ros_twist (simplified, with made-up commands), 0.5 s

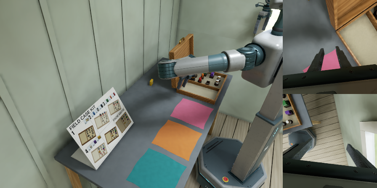R 404 -565 401, 0 0 -100, 0 -100 0, 128. L 451 289 129, 24 -2 -97, -5 -100 0, 43. Base. Camera -423 1299 1045, 64 -47 -61, -59 -81 0

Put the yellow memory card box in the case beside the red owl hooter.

right_twist: {linear: {x: 0.000, y: 0.001, z: 0.000}, angular: {x: 0.00, y: 0.00, z: 0.00}}
right_gripper: {position: 0.128}
left_twist: {linear: {x: 0.144, y: 0.155, z: -0.003}, angular: {x: 0.01, y: 0.00, z: -0.59}}
left_gripper: {position: 0.043}
cmd_vel: {linear: {x: 0.000, y: 0.000}, angular: {z: 0.000}}
